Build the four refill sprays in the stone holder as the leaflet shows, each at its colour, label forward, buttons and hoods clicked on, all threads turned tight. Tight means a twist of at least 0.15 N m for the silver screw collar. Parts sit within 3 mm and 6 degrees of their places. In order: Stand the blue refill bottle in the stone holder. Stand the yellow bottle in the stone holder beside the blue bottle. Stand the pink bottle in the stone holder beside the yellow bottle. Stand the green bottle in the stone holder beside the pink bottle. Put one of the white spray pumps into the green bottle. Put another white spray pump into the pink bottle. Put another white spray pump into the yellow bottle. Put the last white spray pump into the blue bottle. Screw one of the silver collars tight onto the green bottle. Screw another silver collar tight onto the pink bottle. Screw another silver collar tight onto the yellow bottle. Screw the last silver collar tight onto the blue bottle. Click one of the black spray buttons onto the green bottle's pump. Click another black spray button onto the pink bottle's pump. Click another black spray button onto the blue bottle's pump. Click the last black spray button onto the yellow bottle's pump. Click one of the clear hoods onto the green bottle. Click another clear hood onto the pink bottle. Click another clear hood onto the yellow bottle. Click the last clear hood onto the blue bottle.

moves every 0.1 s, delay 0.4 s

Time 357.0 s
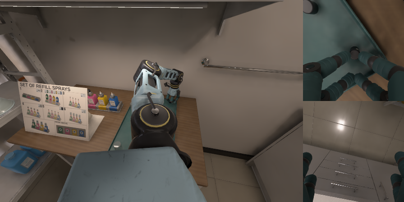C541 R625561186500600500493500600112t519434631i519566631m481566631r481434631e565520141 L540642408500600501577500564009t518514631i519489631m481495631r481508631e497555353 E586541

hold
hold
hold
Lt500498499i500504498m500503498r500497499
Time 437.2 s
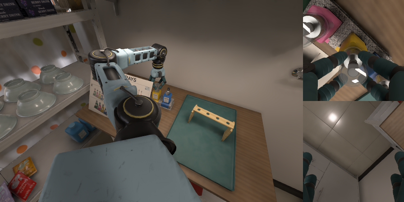C544 R630560206500600500479500598112t519434631i519566631m481566631r481434631e577519153 L511612398500600499596500528013t520514629i519484630m481484630r481515630e459548344 E577545

L499499499500500500500
hold
hold
hold
Lt499492497i501513495m501512496r501487495
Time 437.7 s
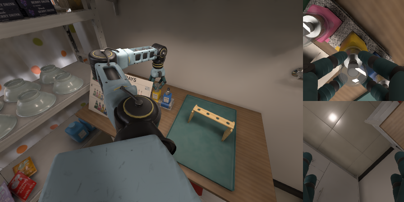C544 R630560206500600500479500598112t519434631i519566631m481566631r481434631e577519152 L511612398500600498596501528013t520513629i519484630m481484630r481515630e459548344 E577545

Lt500498499i500503499m500503499r500497499
Lt500502500i500498500m500498500r500501500
Lt500503500i500497500m500497500r500503500
Lt500507500i500494500m500494500r500507500
Lt499518501i500483500m500483500r500518500
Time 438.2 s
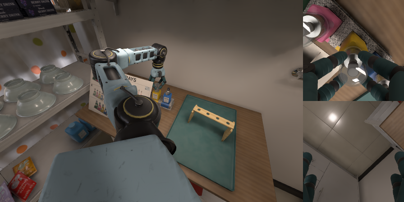C544 R630560206500600500479500598112t519434631i519566631m481566631r481434631e577519152 L511612398500600498596501528014t520514630i519484630m481483630r481515630e459548344 E577545

Lt499521501i500481500m500481500r500520500
Lt499514501i500488500m500489500r500513500
Lt499504500i500496500m500497500r500504500
Lt499498500
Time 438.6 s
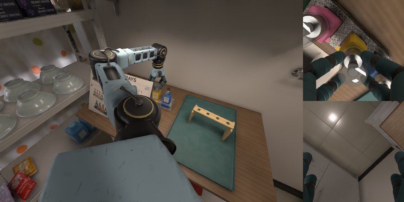C544 R630560206500600500479500598112t519434631i519566631m481566631r481434631e577519152 L511612398500600498596501528023t520519630i519479630m481479630r481520630e459548344 E577545

hold
Li500501500
L499497499501500500500
L499489499502500500500
L499479499
L499464498
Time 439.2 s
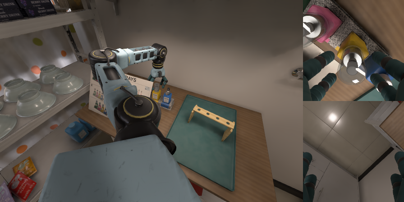C544 R630560206500600500479500598112t519434631i519566631m481566631r481434631e577519152 L511612398500600498596501528051t518533631i519466631m481466631r481534631e459548344 E577545

L501452496
L505444490499501500500
L511448481497503500500e505499503
L520464467495504501500e505502503
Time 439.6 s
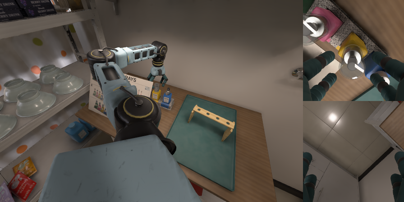C544 R630560206500600500479500598112t519434631i519566631m481566631r481434631e577519152 L511608398500600500596500528050t518533631i519466631m481467631r481534631e458548343 E577545

L528484456493506501500
L532503449491506501500
L533515447490507501500
L531522446490507500500
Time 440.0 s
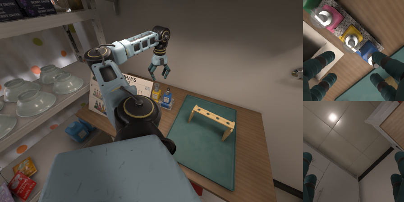C544 R630560206500600500479500598112t519434631i519566631m481566631r481434631e577519152 L514590395500600499597500526050t518533631i519466631m481467631r481534631e458546343 E577545

L529524446490507500500
L524526444490507499500e507505504
L520526442490507499500
L515527441490507499500
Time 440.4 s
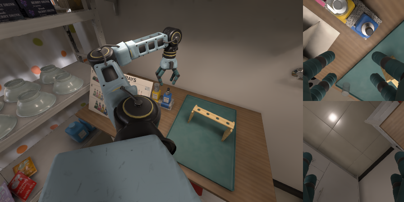C544 R630560206500600500479500598112t519434631i519566631m481566631r481434631e577519152 L526593376498599488598504517050t518533631i519466631m481467631r481534631e460547345 E577545

L509527440490506499500
L503527439490506498500
L498526438490506498500
L493525438490506498500e495501497
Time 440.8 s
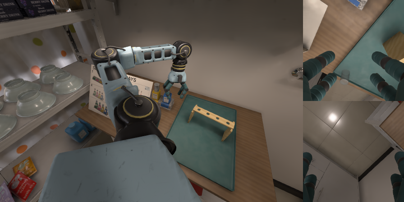C544 R630560206500600500479500598112t519434631i519566631m481566631r481434631e577519152 L533600359497598479599505510050t518533631i519466631m481467631r481534631e461547346 E577545

L489525439490506498500e493502496
L486525440490506498500e493502496
L484525441490506498500
L485523444490506498500
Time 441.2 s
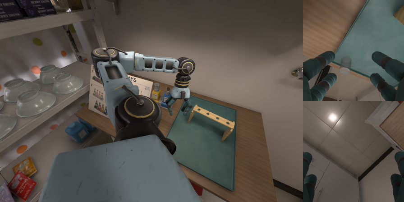C544 R630560206500600500479500598112t519434631i519566631m481566631r481434631e577519152 L534610338496595469600504501050t518533631i519466631m481467631r481534631e461547345 E577545

L486520450492505499500
L489516460493504499500
L491511471
L494506483497501499500
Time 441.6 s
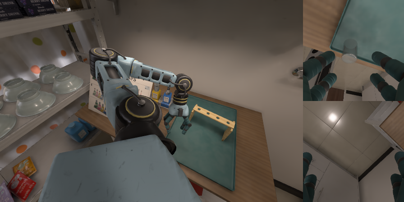C544 R630559206499600500479500598112t519434631i519566631m481566631r481434631e577519153 L530618318495591460600502494050t518533631i519466631m481467631r481534631e459547344 E577545

hold
hold
hold
hold
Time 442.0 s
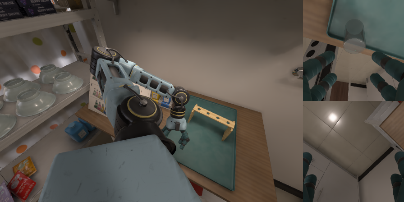C544 R630559206500600500479500598112t519434631i519566631m481566631r481434631e577519153 L526623305494588454599501489050t518533631i519466631m481467631r481534631e459546344 E577545

L501506500
L501512500
L501517500
L500518500
L500517499
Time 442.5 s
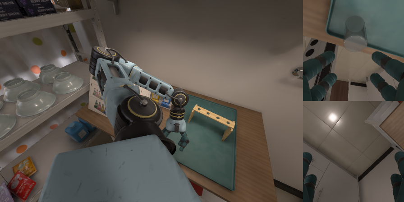C544 R630559206500600500479500598112t519434631i519566631m481566631r481434631e577519153 L526624304495588453599500489050t518533631i519466631m481467631r481534631e460546345 E577545

L499515499
L499510499
hold
hold
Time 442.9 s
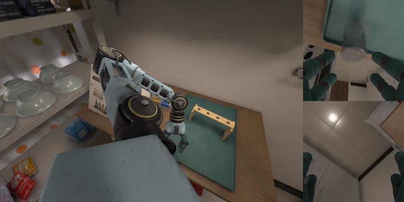C544 R630559206500600500479500598112t519434631i519566631m481566631r481434631e577519153 L526629304494588452599500489050t518533631i519466631m481467631r481534631e462547346 E577545

hold
Lt500495500i500505500m500505500r500495500
hold
hold
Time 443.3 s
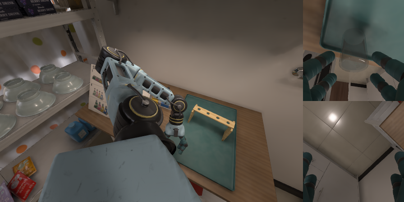C544 R630559206500600500479500598112t519434631i519566631m481566631r481434631e577519153 L526633304495588453599500489050t518533631i519466631m481467631r481534631e464547347 E577545

Lt500495500i500504500m500504500r500495500
Lt500495500i500504500m500504500r500495500
Li500504500m500504500
Lt500495500i500504500m500504500r500496500
Lt500501500i500499500m500504500r500496500
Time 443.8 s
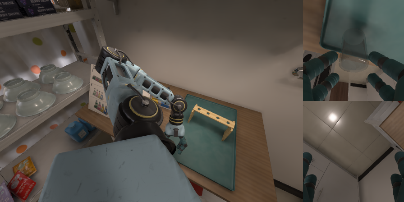C544 R630559206500600500479500598112t519434631i519566631m481566631r481434631e577519153 L526633304495588453599500489041t518528631i519471631m481471631r481529631e464547347 E577545

Lm500504500r500496500
Lm500504500r500496500
Lm500504500r500496500
Lm500504500r500496500
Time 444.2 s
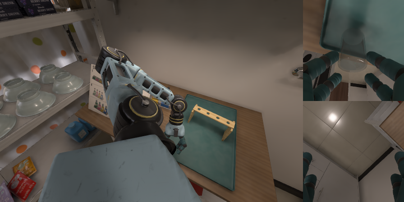C544 R630559206500600500479500598112t519434631i519566631m481566631r481434631e577519153 L526633304495588453599500489035t518524631i519473631m481475631r481525631e464547347 E577545

Lm500504500r500496500
Lm500498500r500496500
Lr500496500
Lr500496500
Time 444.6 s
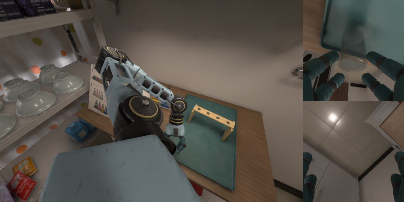C544 R630559206500600500479500598112t519434631i519566631m481566631r481434631e577519153 L526633304495588453599500489038t518526631i519472631m481479631r481520631e464547347 E577545

Lt500493498i500510498m500511497r500492497
Lt500495500i500504500m500504500r500496500
Lt500501500i500499500r500497500
Lm500502502r500499502
